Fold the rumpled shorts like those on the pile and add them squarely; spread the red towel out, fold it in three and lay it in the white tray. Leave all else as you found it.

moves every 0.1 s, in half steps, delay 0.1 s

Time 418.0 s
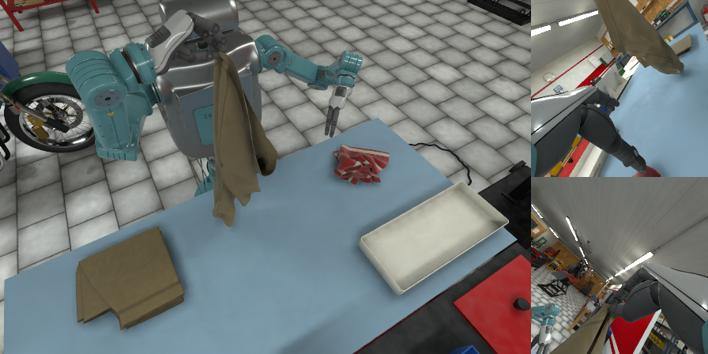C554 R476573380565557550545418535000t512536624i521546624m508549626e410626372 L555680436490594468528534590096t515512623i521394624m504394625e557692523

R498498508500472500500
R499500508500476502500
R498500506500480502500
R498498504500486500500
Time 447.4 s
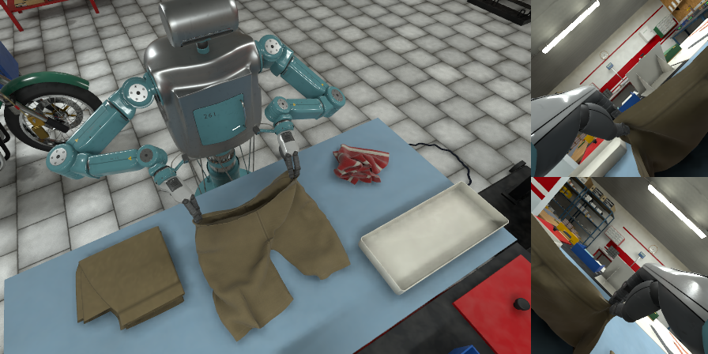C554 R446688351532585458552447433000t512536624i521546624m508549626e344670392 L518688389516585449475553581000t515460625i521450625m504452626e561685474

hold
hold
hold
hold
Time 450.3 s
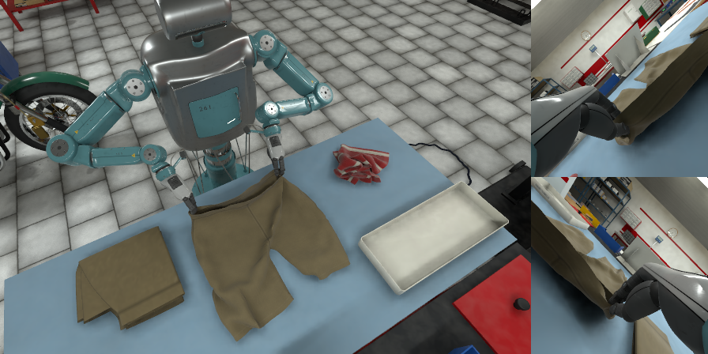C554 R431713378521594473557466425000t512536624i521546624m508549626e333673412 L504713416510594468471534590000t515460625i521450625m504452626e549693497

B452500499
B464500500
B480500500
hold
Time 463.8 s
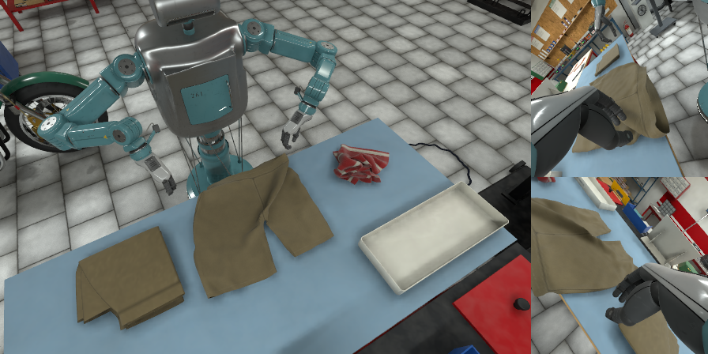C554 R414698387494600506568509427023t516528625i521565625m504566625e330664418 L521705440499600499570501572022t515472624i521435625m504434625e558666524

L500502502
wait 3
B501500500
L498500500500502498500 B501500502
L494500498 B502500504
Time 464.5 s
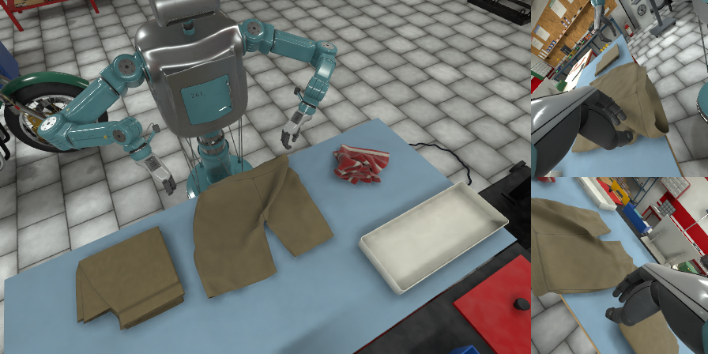C554 R414698387494600506568508427023t516528625i521565625m504566625e330664418 L521705441499600500570501572022t515472624i521435625m504434625e558666525

L492500498500502500500 B503499505
L490500497500502502500 B504499507
R500500498 L486500495500504500500 B504499509
L484500495500506500500 B505499510
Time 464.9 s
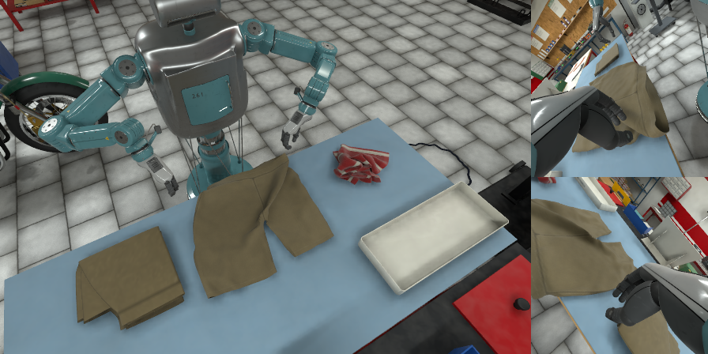C554 R416698386494600506569509428023t516528625i521565625m504566625e332664415 L521705441500600500570500572022t515472624i521435625m504434625e558667524

L482500495500506500500 B506499512
L480500495500506500500 B507499514
L478500493500506500500 B507499515
L478500493500506500500 B508499516
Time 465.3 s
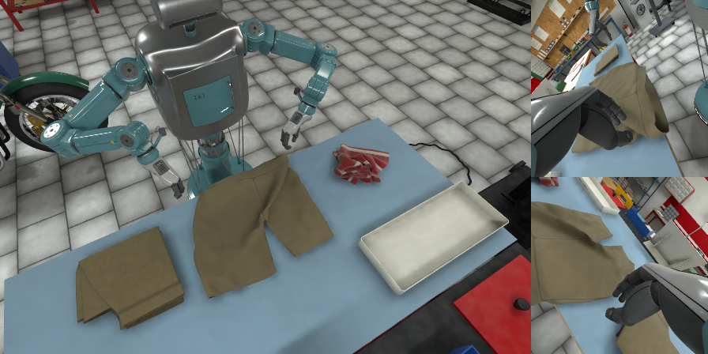C554 R422698383494600506571509431023t516528625i521565625m504566625e337664410 L521705441500600500570500571022t515472624i521435625m504434625e558668524

L476500494500506500500 B509498518
L472500492500508500500 B510498519
L470500492500508500500 B510498520
L470500492500510500500 B510498521
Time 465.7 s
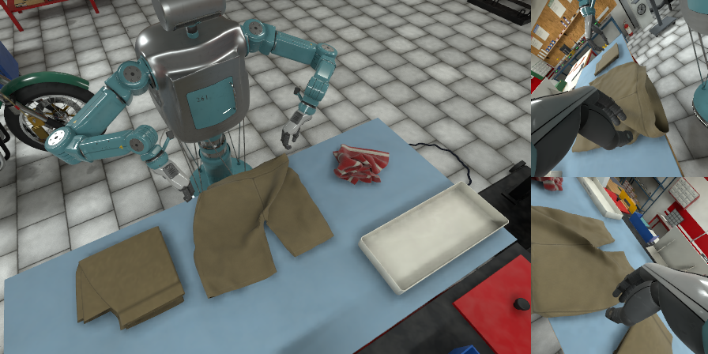C554 R430698380494600506575509435023t516528625i521565625m504566625e344664401 L521705441500600500570500572022t515472624i521435625m504434625e558669524

L468500492500510500500 B511498522
L467500490500510500500 B511499522
L469502490500508500500 B511499523
L468500492500508502500 B512498524
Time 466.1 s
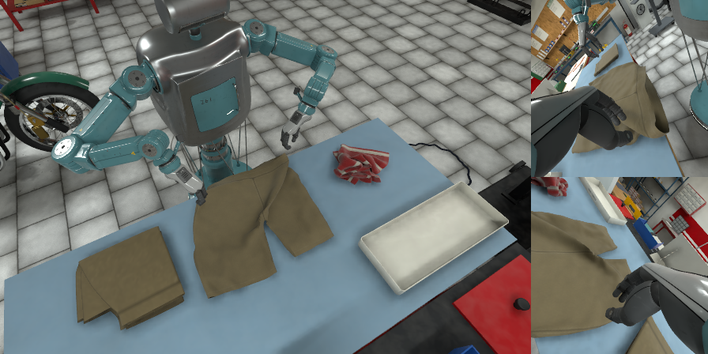C554 R441698376493600505579509440023t516528625i521565625m504566625e353664392 L521705440500600500570500571022t515472624i521435625m504434625e558670523

L466500492500510500500 B512497524
L465500490500510500500 B512498524
L464500492500510500500 B512498524
L466500492500510500500 B512498524
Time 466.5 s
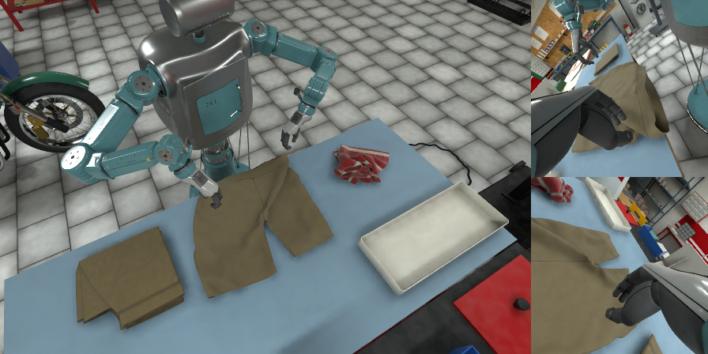C554 R453698372493600505583509446023t516528625i521565625m504566625e364664382 L521706440500600500570500572022t515472624i521435625m504434625e559672523

L467500490500510500500 B512498524
L467500490500510500500 B512498523
L468500492500510500500 B511498523
L468500492500510500500 B511498522
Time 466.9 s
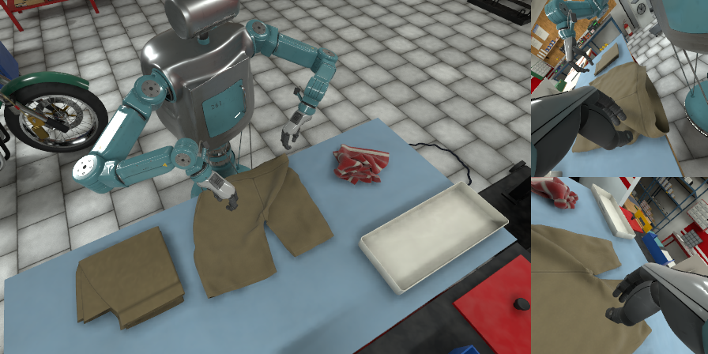C554 R466698370492600504588509453023t516528625i521565625m504566625e379664371 L521705440500600500570500572022t515472624i521435625m504434625e559673522

L468500492500508502500 B511498522
L470500492500508502500 B511498521
L472500492500508500500 B510499520
L474500494500508500500e499496482 B509499518
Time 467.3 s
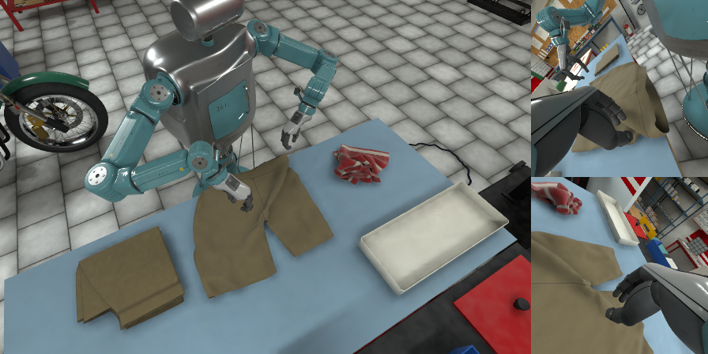C554 R476698369492600504590509458023t516528625i521565625m504566625e387664366 L521705440500600500570500572022t515472624i521435625m504434625e559674522

L474500494500508500500 B508498517
L476498493500506500500 B508498516
L478500493500506500500 B507499515
L482500495500506500500 B507499513
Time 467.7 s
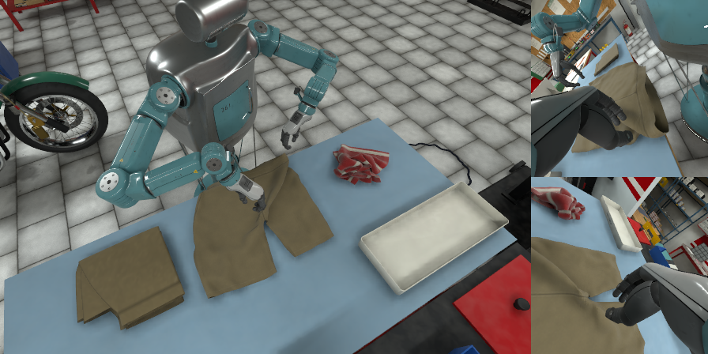C554 R486698368492600503593509463023t516528625i521565625m504566625e399664360 L521705440500600500570500572022t515472624i521435625m504434625e560674522

L484500497500506500500 B506499512
L484500497 B505499510
L488500497500502500500 B504499508
L490500497500502500500 B503499507
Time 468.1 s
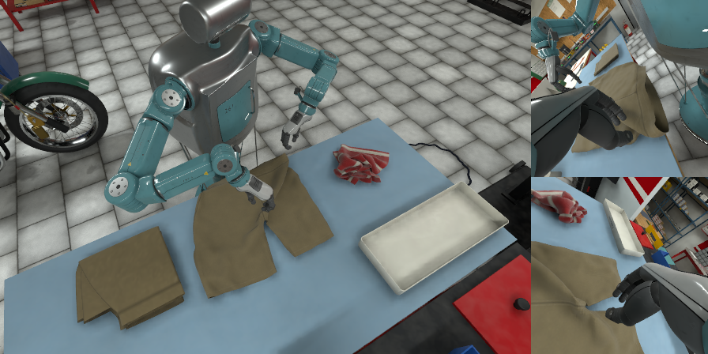C554 R492698368492600503594509466023t516528625i521565625m504566625e404664357 L521705441500600500570500572022t515472624i521435625m504434625e560675522

L494500498500502500500 B502500505
L496500500500502500500 B502500503
L498500500
hold
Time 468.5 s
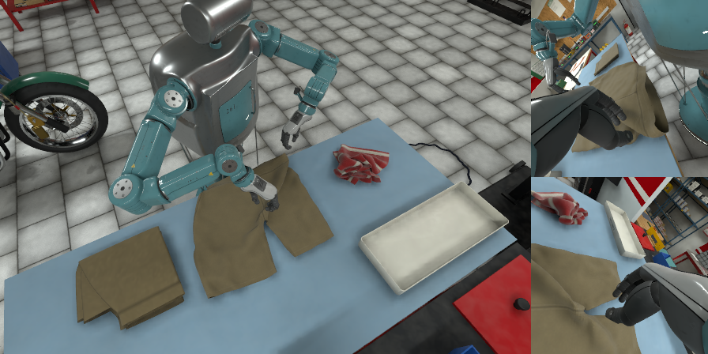C554 R494698368492600503594509468023t516528625i521565625m504566625e406664356 L521705441500600500570500572022t515472624i521435625m504434625e560675522

hold
hold
hold
R524500498500492500500t499498499i500502500m500502500 L500500500500502502500t500503500i500497500m500497500
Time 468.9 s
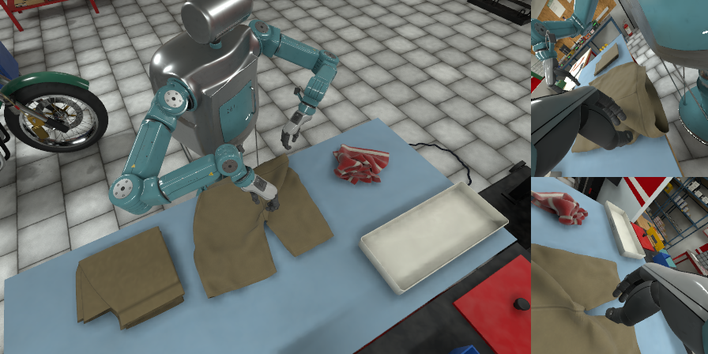C554 R495698368492600503594509468023t516528625i521565625m504566625e406664356 L521705441500600500570500572022t515472624i521435625m504434625e560675522

R550502497500484500500t499493499i500508500m500507500 L498502500498504502500t500508500i500491500m500492500
R576506497500478502500t500487500i500513500m500513500 L500504502496506504500t500514500i500486500m500487500
R592510496500472502500t500485500i500515500m500514500 L498508502496506504500t500514500i500486500m500486500
R603516494500466500500i500510500 L496512502496508504500
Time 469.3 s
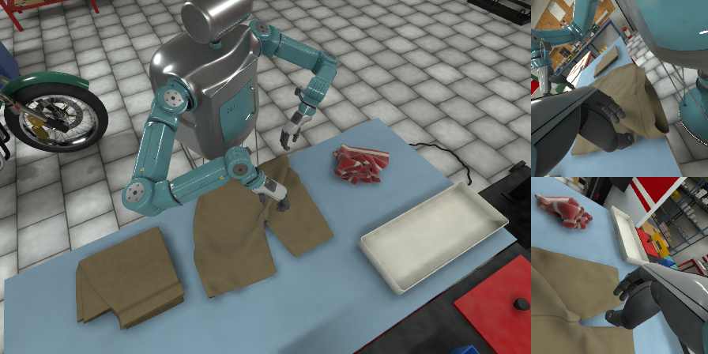C554 R506699367491600502597510480040t515519624i521575625m504575625e422669356 L521706441498600498572503569041t515481624i521425625m504425625e560676523

R605522493500464500500 L494516502496510506500i500495500
R603528492498462500500t500498500 L494520502496510506500
R597532494498462500500 L494524502496510506500t500501500
R589540494498462500500 L492528501496510508500
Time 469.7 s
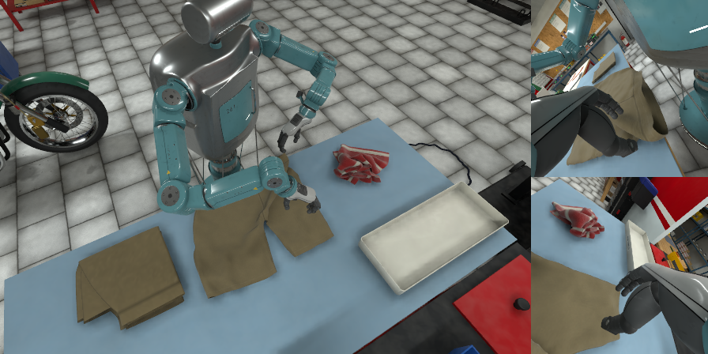C554 R526703366490599500599510503056t515511624i521582625m504582625e438672358 L520709441495600496576507565055t515488624i521418625m504418625e559678524

R583546493500462500500 L492532503493510510500
R570556494500464502500 L492536503491512509500
R556564496498470504500 L492538501491512509500
R542564495496476502500 L492536501493510510500
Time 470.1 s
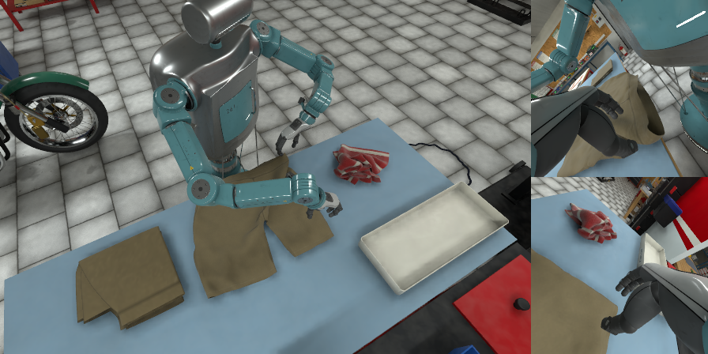C554 R544714365488599497594512533056t515511624i521582625m504582625e461673368 L517717441487599491581516557056t515489624i521418625m504418625e556685526

R530550496498482500500 L492528501496506508500
R514528497498490500500 L496516500
R504510498
L500500500500502500500
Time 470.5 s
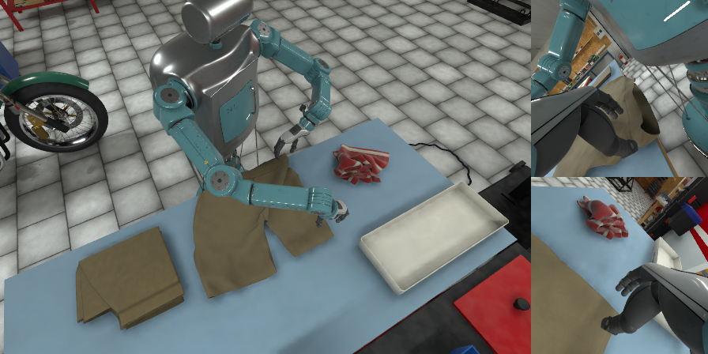C554 R550723364488599495589514543056t515511624i521582625m504582625e467673372 L516722441482598489582521553056t515489624i521418625m504418625e554687527

hold
L500500500500500500500
hold
R500504500 L500504500
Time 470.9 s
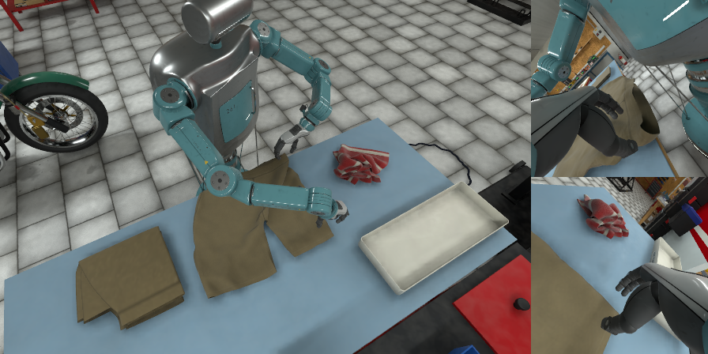C554 R550723364488599494590514542056t515511624i521582625m504582625e467673372 L516722441482598489582521553056t515489624i521418625m504418625e554687527

R500510500 L500510500
R498514500 L500514500
R498516500 L500518500
R498520500 L500522500
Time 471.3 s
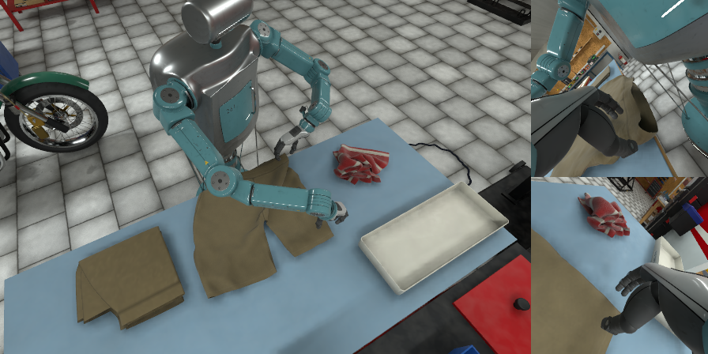C554 R549725364488599494590514542056t515511624i521582625m504582625e467674373 L516724441482598489582521553056t515489624i521418625m504418625e554688527

R500522500 L500524502
R500522500 L502524502
R498522500500498502500 L500524500
R498522498 L500522500
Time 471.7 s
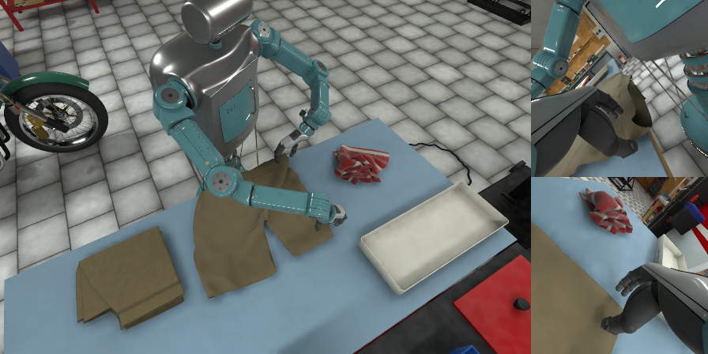C554 R549730364488599494589514543056t515511624i521582625m504582625e467675373 L516729441482598489582521553056t515489624i521418625m504418625e553690527

R498518498500500500500 L500518500
R498514500 L500516500
R500510500 L500512500
R500506500 L500506500
